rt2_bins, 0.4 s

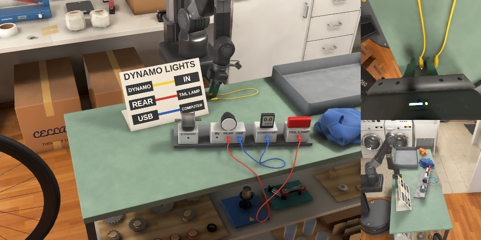R 356 -13 14, 0 -21 -98, 100 1 0, 27. Base. Camera 1861 -657 1041, -77 25 -59, 32 95 -1

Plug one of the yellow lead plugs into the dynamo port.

0 128 128 128 128 129 129 252 128 128 128
